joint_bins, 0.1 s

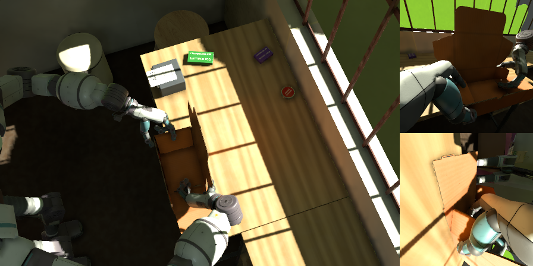R joints 98 40 -94 74 -42 75 -6, 732 -96 806, 21 83 -51, -96 7 -27, 63, tips 21 16 153, 30 99 156, 6 100 154. L joints 38 40 -25 120 44 -52 45, 647 102 842, 5 -60 -80, -99 7 -11, 44, tips 23 -14 153, 21 -104 155, 8 -54 94. Torso joints 443. Base. Camera 619 -657 2644, 9 38 -92, 95 -30 -3

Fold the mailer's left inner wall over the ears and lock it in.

128 128 128 128 128 128 128 144 128 128 128 128 128 128 128 128 128 138 131 121 125 137 119 114 98 128 128 128 128 128 128 128 127 127 128 128 128 128
